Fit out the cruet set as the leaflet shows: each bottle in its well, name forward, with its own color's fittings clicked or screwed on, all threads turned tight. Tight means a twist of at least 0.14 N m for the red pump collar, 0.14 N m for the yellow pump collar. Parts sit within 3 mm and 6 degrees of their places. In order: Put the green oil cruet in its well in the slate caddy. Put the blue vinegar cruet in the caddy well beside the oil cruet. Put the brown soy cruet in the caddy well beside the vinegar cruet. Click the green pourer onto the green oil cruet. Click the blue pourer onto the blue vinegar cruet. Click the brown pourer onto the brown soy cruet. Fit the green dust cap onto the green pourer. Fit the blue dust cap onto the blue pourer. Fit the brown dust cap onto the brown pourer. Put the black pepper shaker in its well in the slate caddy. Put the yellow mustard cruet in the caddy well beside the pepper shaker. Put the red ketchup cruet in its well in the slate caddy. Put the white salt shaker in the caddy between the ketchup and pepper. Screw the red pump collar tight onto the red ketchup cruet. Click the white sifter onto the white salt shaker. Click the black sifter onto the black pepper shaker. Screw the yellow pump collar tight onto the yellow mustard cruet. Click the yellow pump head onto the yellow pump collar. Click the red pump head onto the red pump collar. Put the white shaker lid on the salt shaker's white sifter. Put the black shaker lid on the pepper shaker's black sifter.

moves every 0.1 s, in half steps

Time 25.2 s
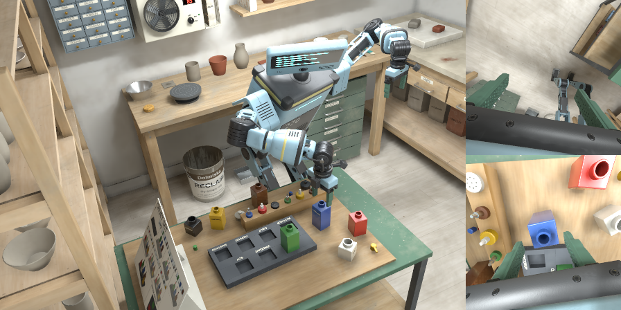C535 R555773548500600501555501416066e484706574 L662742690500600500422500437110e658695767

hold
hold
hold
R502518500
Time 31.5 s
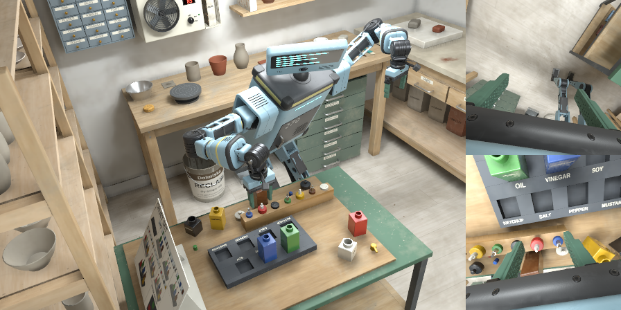C535 R498767548501600499412500453066e437728593 L662742690500600500422500437110e658695767

R492504620504496502500
R492508618504496500500e477578532
R492512614e477564536
R492522596502498502500e479546534
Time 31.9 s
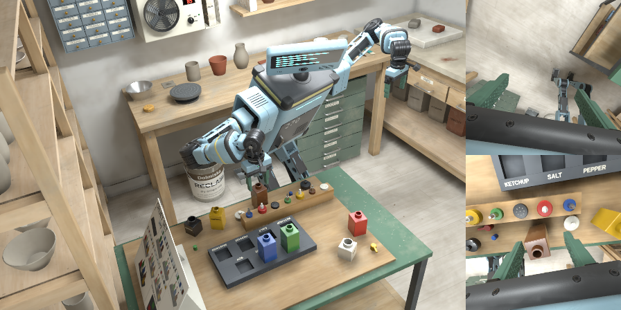C535 R496768572500600499413500451066e431746600 L662742690500600500422500437110e658694767

R497532564502498502500e486530526
R497530534e488514520
R498516514
R500504504
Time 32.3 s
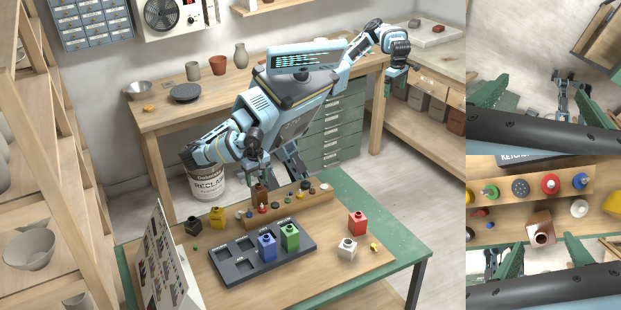C535 R495773582500600499413499450066e429750604 L662742690500600500422500437110e658694767

hold
hold
R502520500502496500500
R504538500502492498500e494500512
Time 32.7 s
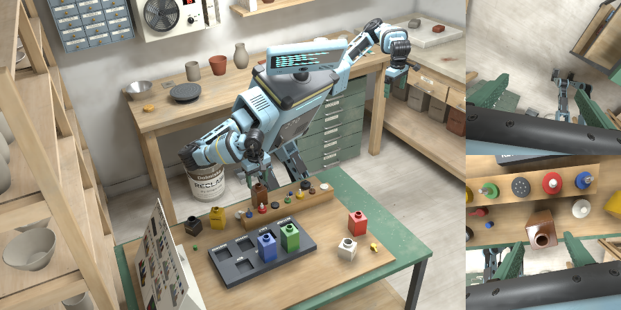C535 R496776582500600500414500448066e429750604 L662742690500600500422500437110e658694767

R504546500e490500516
R502546500500496500500
R500544500
R500538500500500500460
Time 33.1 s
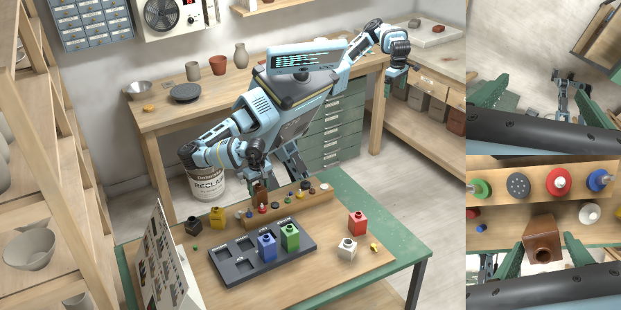C535 R496786582500600501416501446066e427751607 L662742690500600500422500437110e658694767

R500524502500502500460
R500508500498500500460
R498500500498500500460
R498496500500500500490
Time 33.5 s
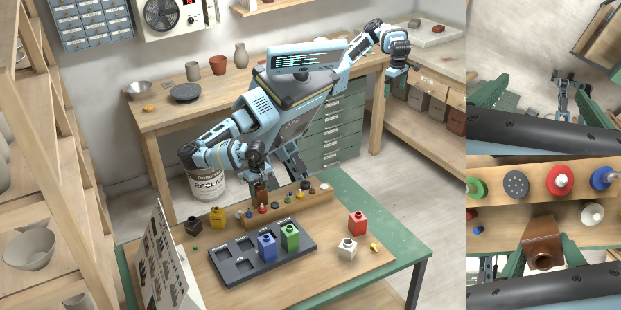C535 R496788582500600500415500447052e426752608 L662742690500600500422500437110e658694767

R500470498500500500490
R502438496500500500490
R500416488
R494410472
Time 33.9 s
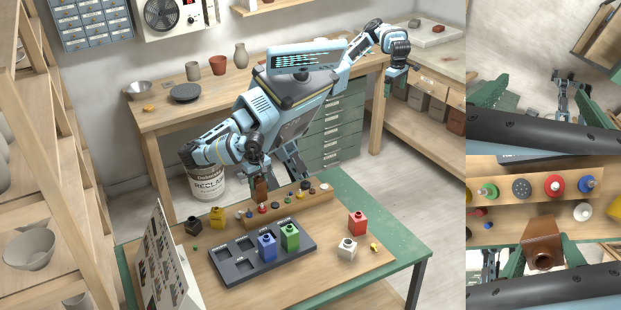C535 R496774580500600501415500447052e428749605 L662742690500600500422500437110e658694766

R489410444500502500500
R483418418500504500500
R480432400500504500500
R478448390498504500500
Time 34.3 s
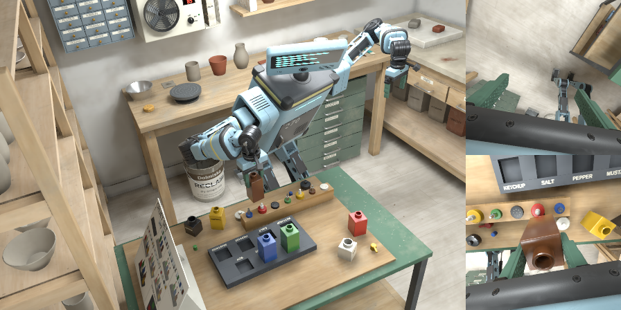C535 R492758562500600502414501449052e432738598 L662742690500600500422500437110e658694766

R476462382498506500500
R474476380498506500500
R474484378498506500500
R474486376498506502500
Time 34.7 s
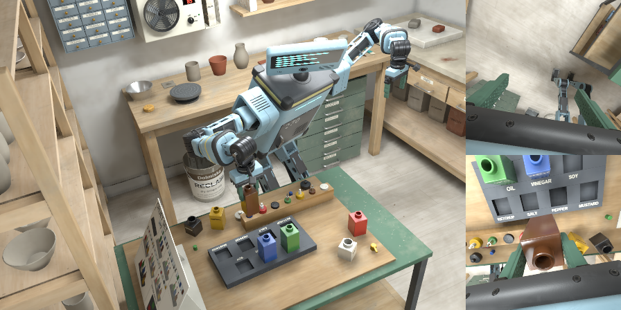C535 R487753535501600502412502453052e438725591 L661742690500600500422500437110e658694767

R476490382498504502500
R476498386496504502500e567454459
R478528396496504500500
R480566404498504500500
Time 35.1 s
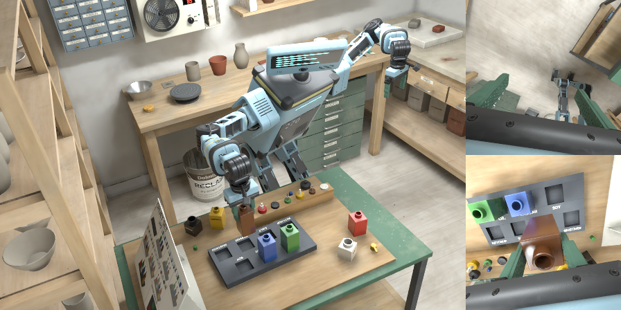C535 R482756512501600501410502455052e452715583 L662742690500600500422500437110e658695767

R481588416498504502500
R483596428498504502500
R487588450
R490570470
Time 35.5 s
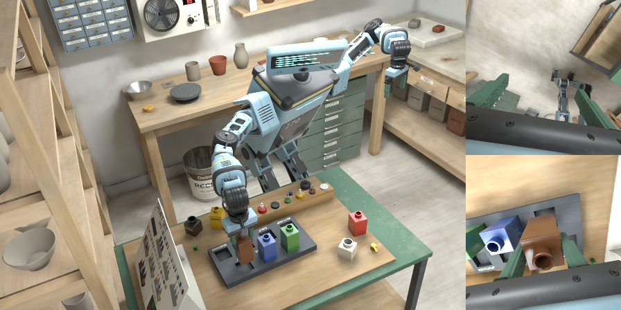C535 R480775498501600501410501457052e467719575 L662742690500600500422500437110e658695767

R494542486498500502500
hold
hold
hold
hold
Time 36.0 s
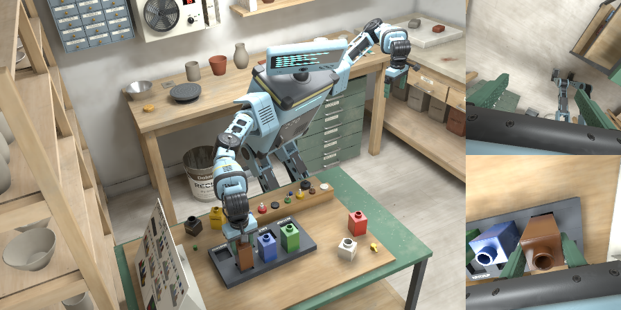C535 R479778497500600500409500457052e469722573 L662742690500600500422500437110e658695767

hold
R500506500502498500500
R498514498
R498518498
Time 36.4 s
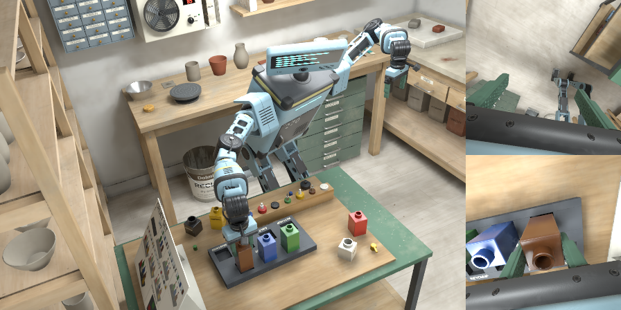C535 R479781497500600501410501457052e470723573 L662742690500600500422500437110e658695767

R500518500
R500522502
R500524500
R500516500
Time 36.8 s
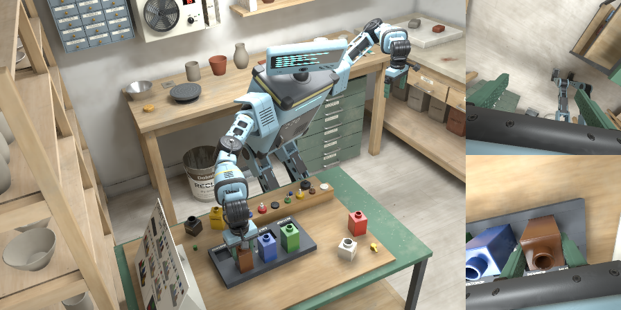C535 R479786497500600501410501457052e470725573 L661742690500600500422500437110e658695767

hold
hold
R500502500500500500510
hold
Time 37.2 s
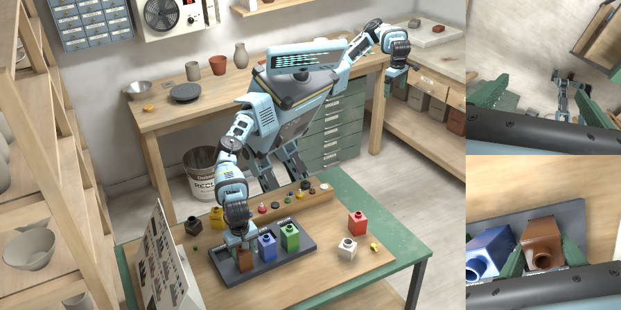C535 R479786497500600501410500457061e470725573 L662742690500600500422500437110e658695767

hold
hold
R500494500
R500466500
R502436502500500500480
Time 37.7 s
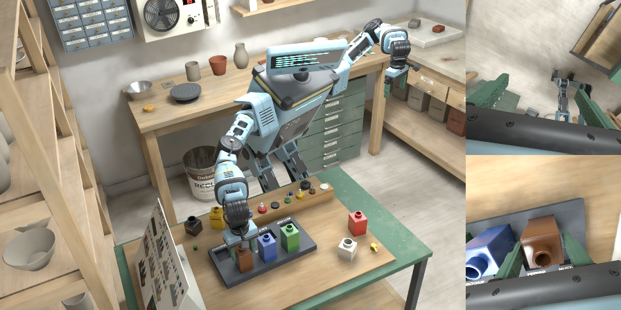C535 R479783497500600501410500457062e470724573 L662742690500600500422500437110e658695767

R508412510
R514408520
R521442536502500500500
R531480551
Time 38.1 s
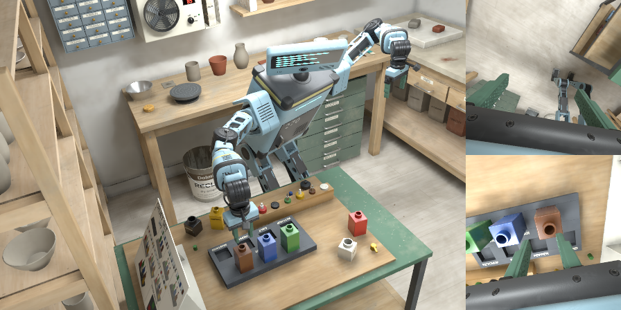C535 R482766501500600501410500457042e465716576 L662742690500600500422500437110e658694766

R535500559
R541502567500502500500
R551504583
R560506597
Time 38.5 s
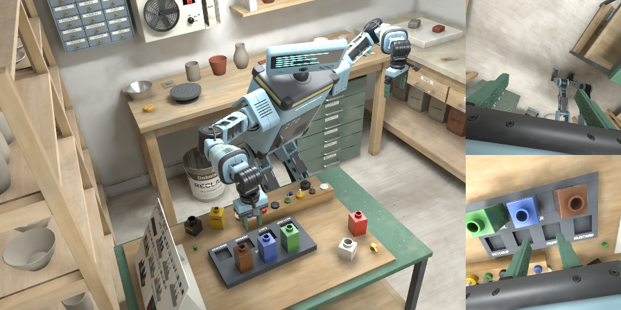C535 R491766516500600501410500457042e452717582 L662742690500600500422500437110e658695766

R564508603
R566510605500502500500e470526516
R566512605
R566516605502502498500
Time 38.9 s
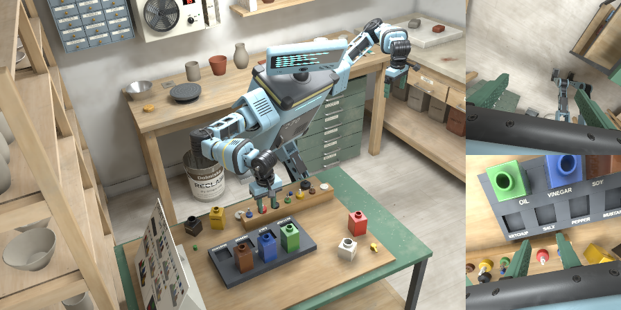C535 R505768539499600499409499458042e445722586 L662742690500600500422500437110e658694767

R568518607502502498500
R568522607
R566526601502502500500
R559532589
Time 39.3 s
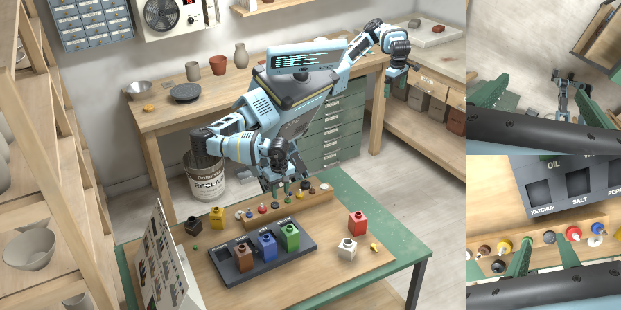C535 R519773562499600499409499459042e446720586 L662742690500600500422500437110e658694766

R541538563
R523536536
R510522516
hold
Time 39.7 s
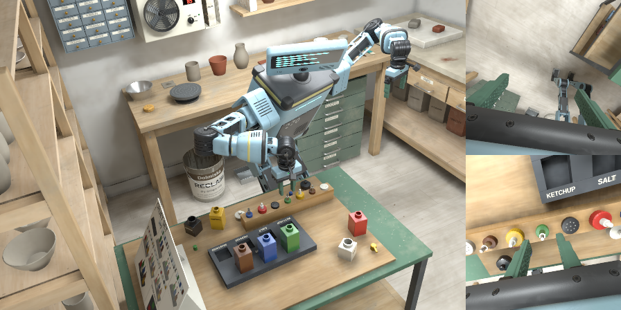C535 R524779571499600500408499460042e449719584 L662742690500600500422500437110e658694766

hold
R500518500500502498500
R502536500
R502542500e500514496
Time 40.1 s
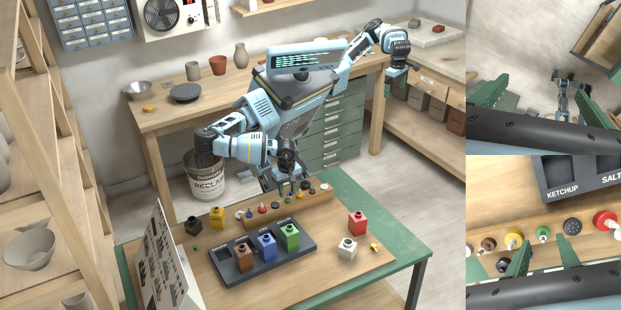C535 R525783571500600501408500461042e449720584 L662742690500600500422500437110e658695767

R500542500e500516496
R500540500
R500534500
R500520500498500500500
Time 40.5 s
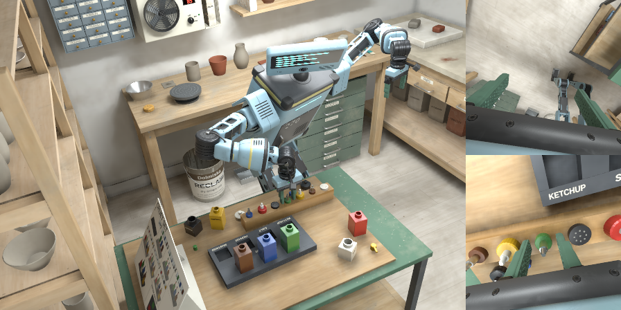C535 R525791571500600501408500461042e450722583 L662742690500600500422500437110e658695767

R500506500
hold
R500502500500500500460
R500500500500500500460
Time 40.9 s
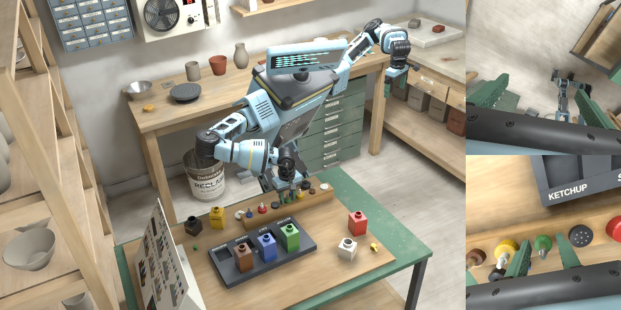C535 R525792571501600500408501461035e450722583 L662742690500600500422500437110e658695767

R500500498500500500465
hold
R500498498
R500478500
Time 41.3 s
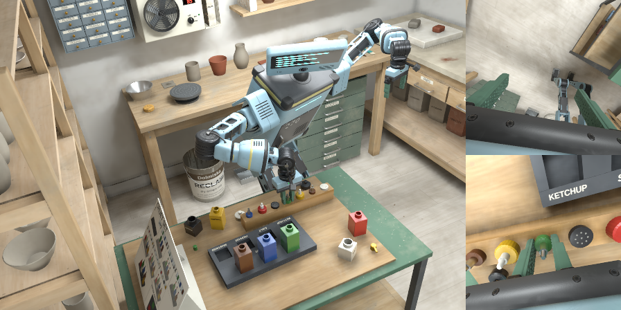C535 R525792571501600500408501461026e450722583 L662742690500600500422500437110e658695766

R500454496
R498444480
R497442460
R495444434
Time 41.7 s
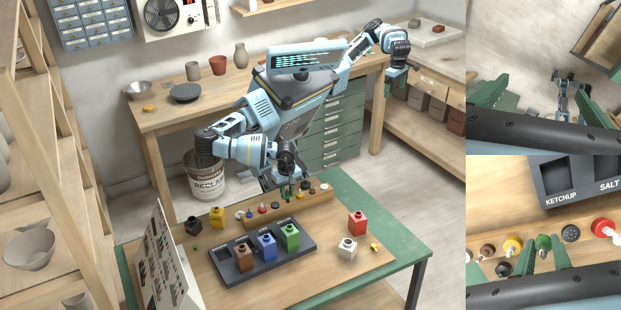C535 R524781567501600500408501461026e449720584 L662742690500600500422500437110e658695767

R495448412502498500500
R494452400
R494456396500498500500e534478485
R494462394498498500500e542482481
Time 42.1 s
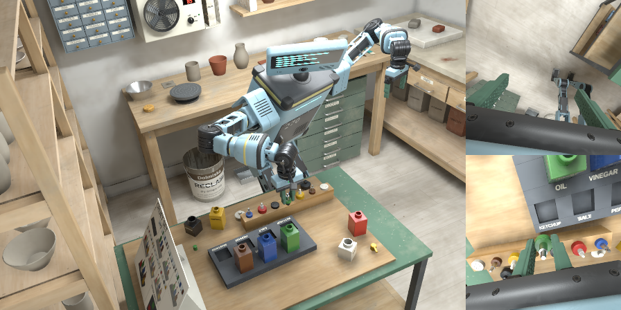C535 R523770546501600501409501460026e455715581 L662742690500600500422500437110e658694767

R494466394e550480479
R494472394498498502500e556482479
R494478400
R495500424498498500500
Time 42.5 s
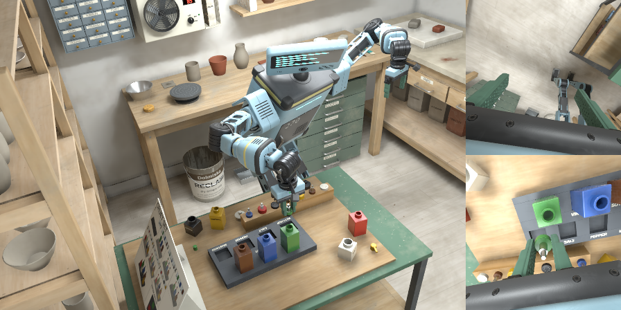C535 R522764524500600501409501458026e467711577 L662742690500600500422500437110e658694767

R499518452
R498518478
hold
hold
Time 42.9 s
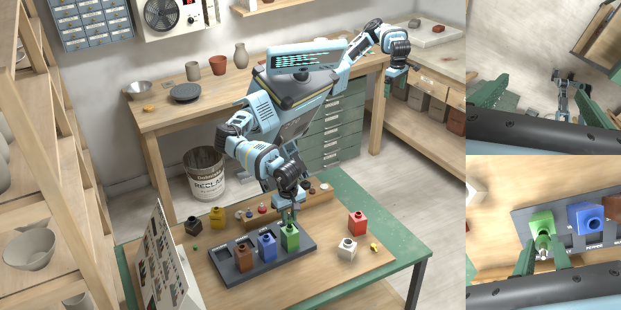C535 R522767517501600500409501458026e471712575 L662742690500600500422500437110e658694767

R500502500
hold
R500508500500500502500
R500514500
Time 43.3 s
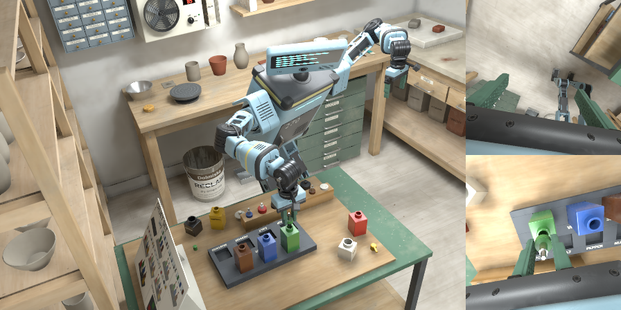C535 R522767517500600500409500458026e471712575 L662742690500600500422500437110e658694767

R500518500
R500516500
R500518500
R500520500
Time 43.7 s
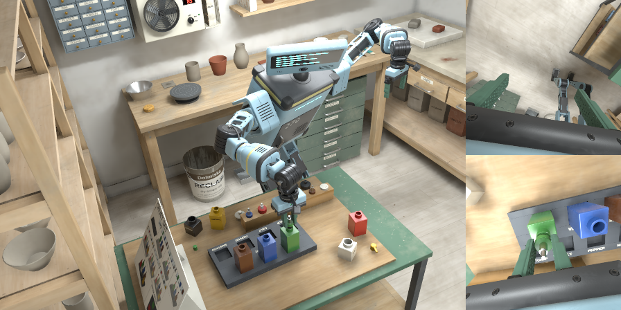C535 R522771517500600500409500458026e471713575 L662742690500600500422500437110e658694767

R500522500
R500522500
R500520498
R498526498
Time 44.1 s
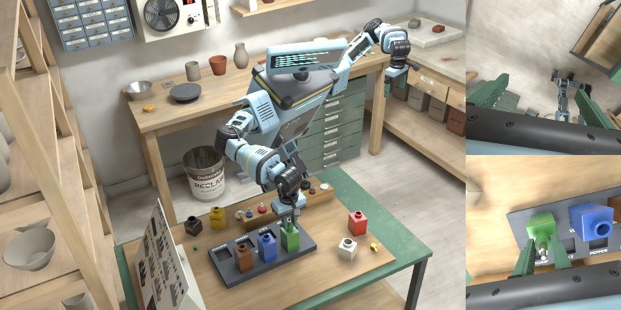C535 R522773517500600499409500458026e471714574 L661742691500600500422500437110e658694766

R498528498
hold
hold
R498518498
R500508498
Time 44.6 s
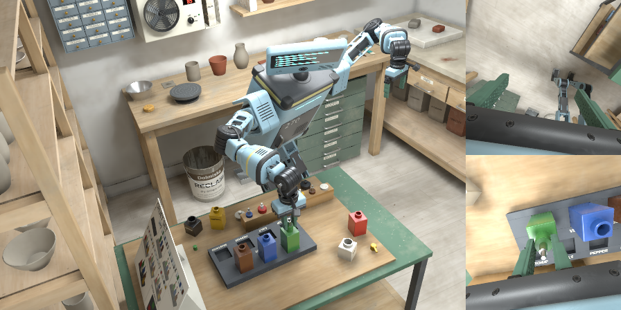C535 R522774517500600500409500458026e471714574 L662742691500600500422500437110e658694766

R500500498
R500492498
R500490500
hold
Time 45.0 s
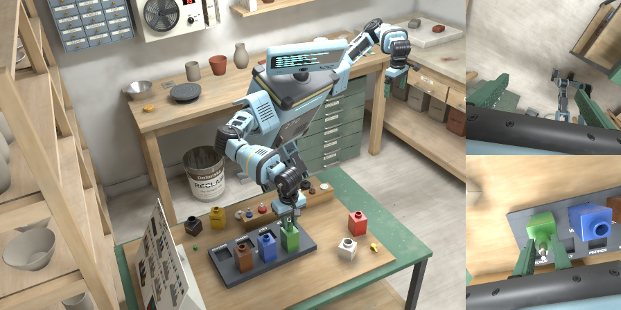C535 R522773517500600500409500458026e471713574 L662742690500600500422500437110e658695767

hold
hold
R500502500
R500504500500500500512
hold
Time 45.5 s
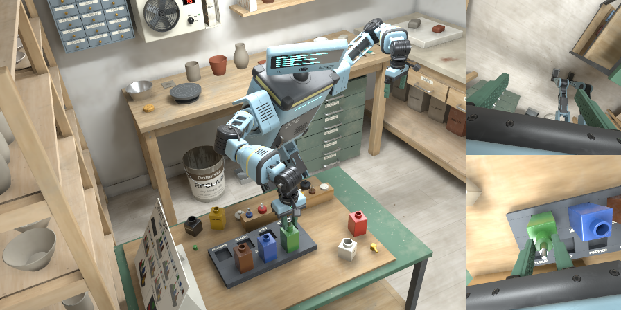C535 R522773517500600500409500458036e471713574 L662742690500600500422500437110e658694767

R500502500
hold
R500496500
R500468500
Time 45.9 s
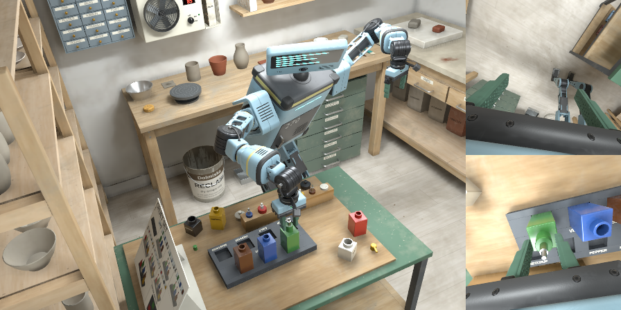C535 R522773517500600500409500458038e471713574 L662742690500600500422500437110e658694767

R496442506500500500504
R472446530
R441468557500502500500
R421496575
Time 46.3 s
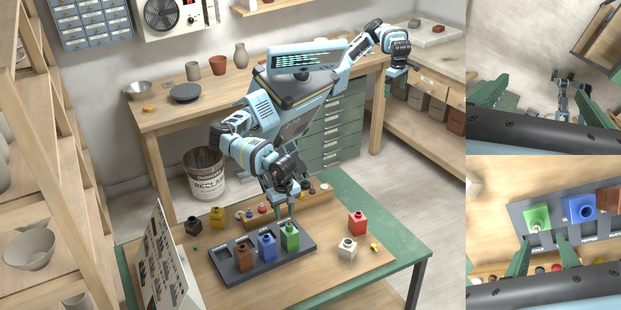C535 R516763523500600499409500458042e462711579 L662742690500600500422500437110e658694767

R415518583502502500500
R413532587
R415538587502502502500
R417542583
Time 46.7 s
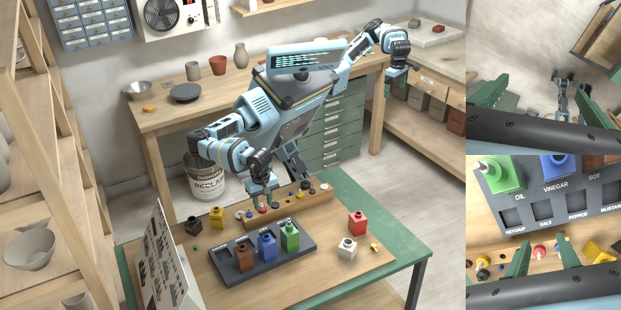C535 R498768541500600499409500459042e439726590 L662742690500600500422500437110e658695767

R421546577502502500500
R443548557e457584555
R467546533502502502500e475546538
R484530516e490520518
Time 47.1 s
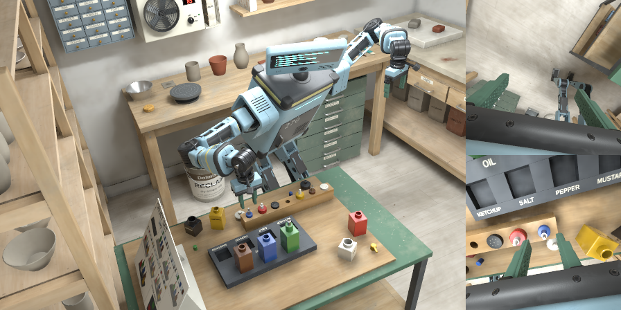C535 R485778553500600499408500460042e429744602 L661742690500600500422500437110e658694767

Re496504506
hold
hold
R502518498
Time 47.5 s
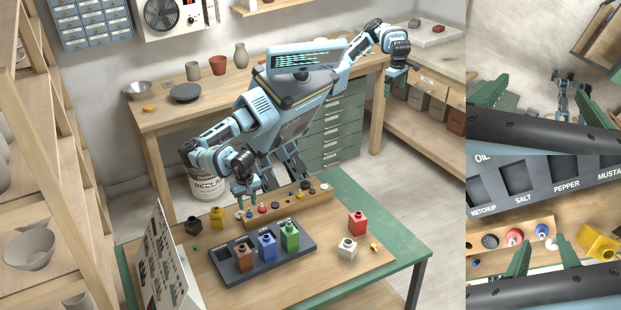C535 R485779554500600500408500461042e429745603 L662742690500600500422500437110e658694767

R506536498
R504544500
R500542500
R498540500
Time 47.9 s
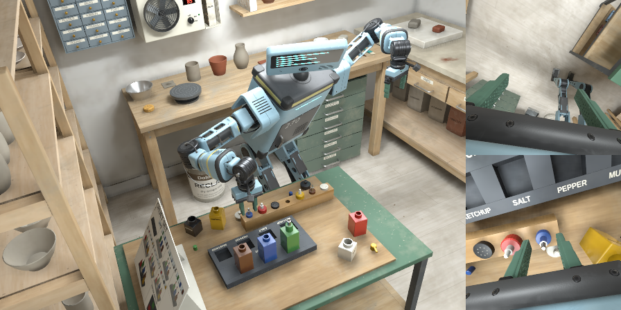C535 R485787554500600500408500461042e428746603 L662742690500600500422500437110e658694767

R500536500500500500460
R500522500500500500460
R500506500500500500460
R498502500500500500500
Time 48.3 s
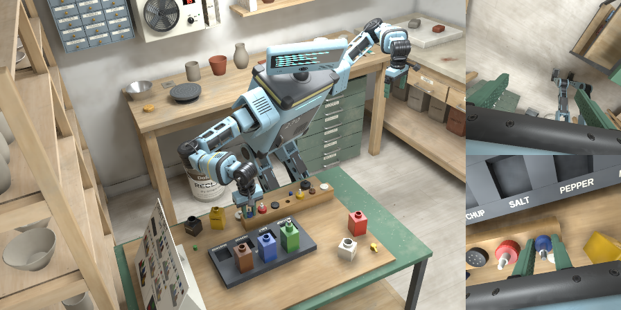C535 R486792554500600500408500460026e428747604 L662742690500600500422500437110e658694767

R498498498
R498476498
R502452492
R510438472
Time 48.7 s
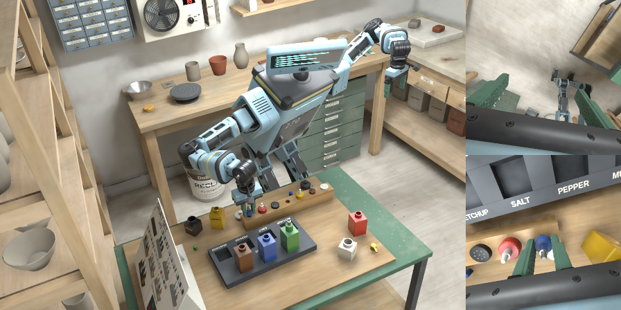C535 R485787553500600500408500460026e428746603 L662742690500600500422500437110e658694767

R519436450
R525438424500498500500
R532440402
R536444393498498500500e571406439
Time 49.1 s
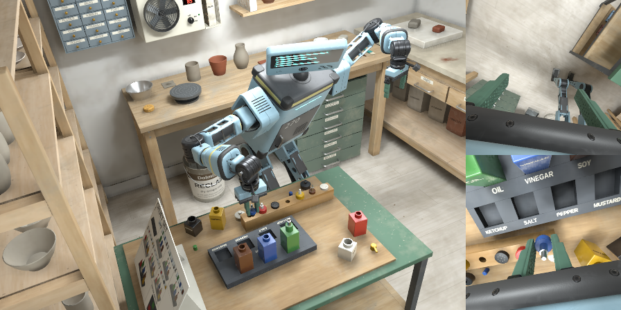C535 R491774537500600501408500460026e437729592 L661742690500600500422500437110e658694767

R536452393498498500500
R536460395
R534466399498498498500
R527490418
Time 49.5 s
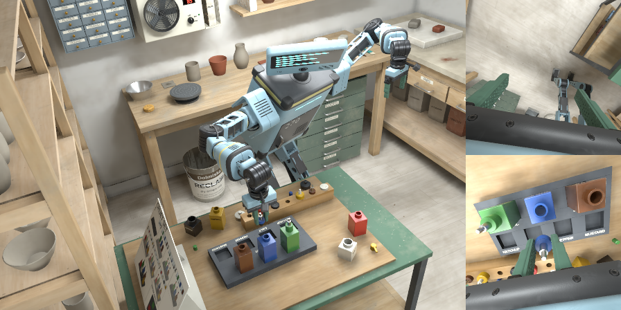C535 R498765515500600501409501459026e458714580 L662742690500600500422500437110e658694766

R519512442498498500500
R509518468
hold
hold
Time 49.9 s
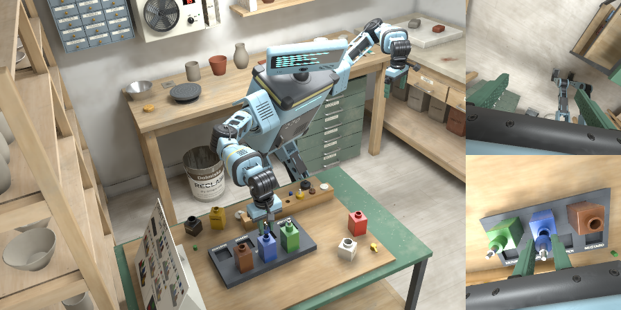C535 R501767507500600500409500458026e467713576 L662742690500600500422500437110e658694766

hold
hold
hold
R498508498
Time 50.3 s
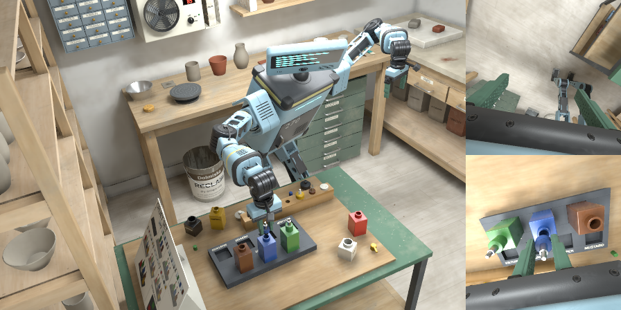C535 R501767507500600500409500458026e466713576 L662742690500600500422500437110e658694767

R498514496500500502500
R500516498
R500514498
R500516500
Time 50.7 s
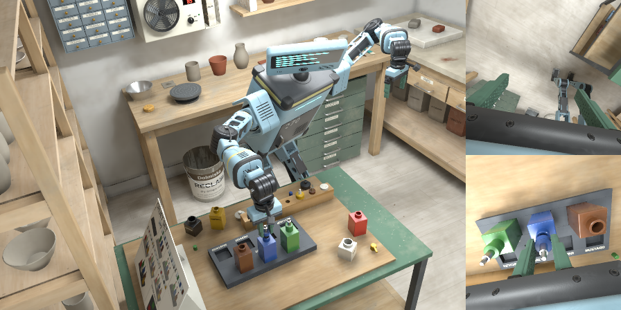C535 R500770506499600500409499458026e467714576 L662742690500600500422500437110e658694767

R500520500
R500522500
R500522500
R500520500
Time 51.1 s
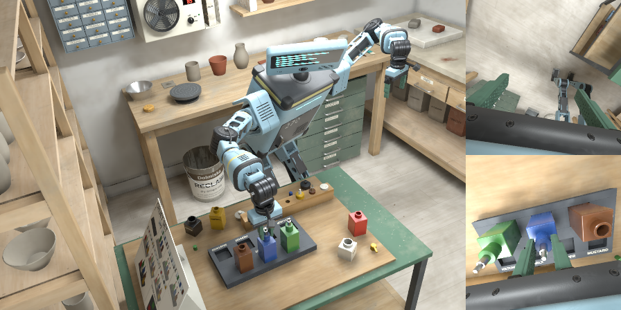C535 R501773507499600500409499458026e467715575 L662742690500600500422500437110e658694767

R498524500
R498526500
hold
hold
R498516498
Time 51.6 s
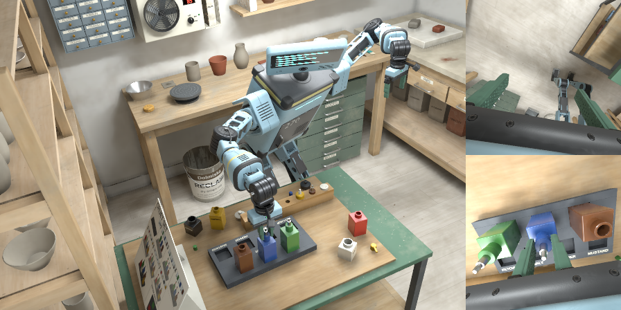C535 R501774507500600499409499458026e467715575 L662742691500600500422500437110e658694766

R498506498
R500498498
R500490500
hold
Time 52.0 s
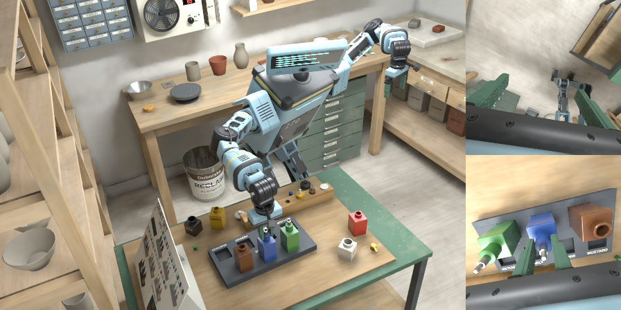C535 R501773506499600500409499458026e467715575 L662742690500600500422500437110e658695767

R500492500
hold
hold
R500502500
R500504500500500500512
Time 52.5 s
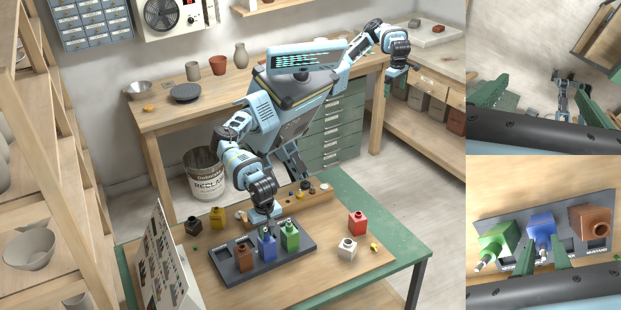C535 R501773506499600500409499458026e467715575 L662742690500600500422500437110e658694767

R500504502
hold
hold
R500496500
